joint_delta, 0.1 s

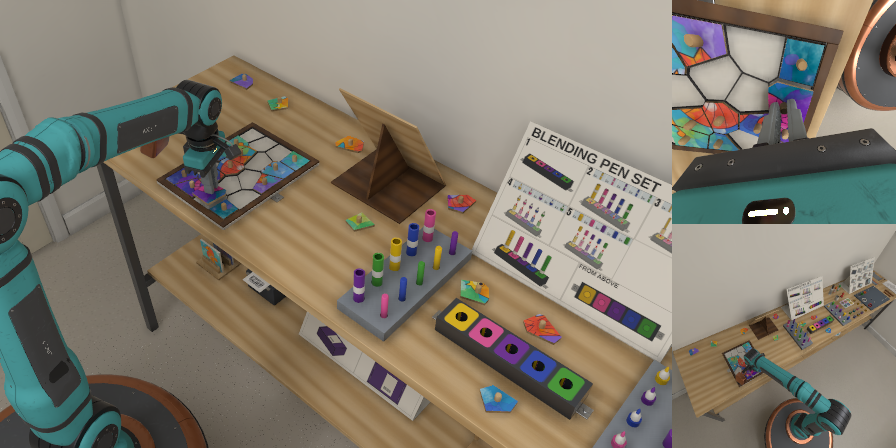R joints -48 -4 114 0 70 -96, 421 403 44, 0 0 -100, -59 -81 0, 11. Base. Camera 370 -842 1092, 19 69 -69, 96 -27 -1

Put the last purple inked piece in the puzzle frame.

R500501502500498500489 B500500500
